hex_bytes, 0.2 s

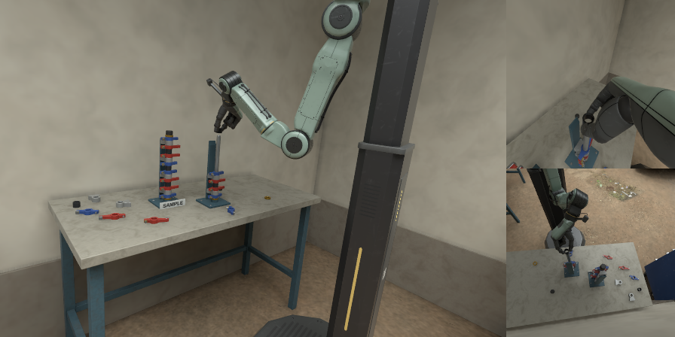R -139 108 1285, -42 86 27, 53 0 85, 10, tips 19 35 149, 21 75 150, 8 54 76, -13 51 67. Base. Camera 1205, 2 21 98, 100 -9 0

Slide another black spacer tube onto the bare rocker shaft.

7DB7F6839800800800FFF800800800800800800800800800800800800800800800
